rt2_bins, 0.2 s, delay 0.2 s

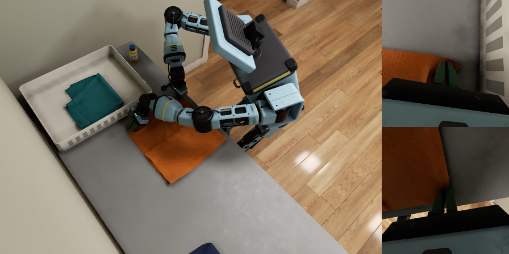R 395 -157 16, -7 -3 -100, 38 -93 0, 6. L 701 -20 19, 55 14 -83, 25 -97 0, 6. Base. Camera 735 841 1367, -22 -49 -84, -95 31 6

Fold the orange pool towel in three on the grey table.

0 128 129 128 129 127 128 255 127 129 128 128 128 128 255 128 128 128
